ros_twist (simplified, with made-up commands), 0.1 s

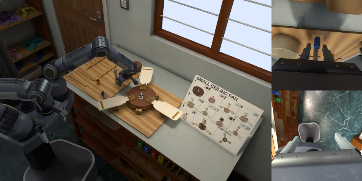R 395 -207 400, 0 0 -100, 0 -100 0, 110. L 330 509 48, -52 17 -84, -31 -95 0, 36. Base. Camera 948 -627 1201, -29 66 -69, 92 39 -1

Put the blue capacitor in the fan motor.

right_twist: {linear: {x: 0.000, y: 0.000, z: 0.000}, angular: {x: 0.00, y: 0.00, z: 0.00}}
right_gripper: {position: 0.110}
left_twist: {linear: {x: -0.002, y: 0.001, z: -0.026}, angular: {x: 0.00, y: 0.02, z: 0.04}}
left_gripper: {position: 0.000}
cmd_vel: {linear: {x: 0.000, y: 0.000}, angular: {z: 0.00}}
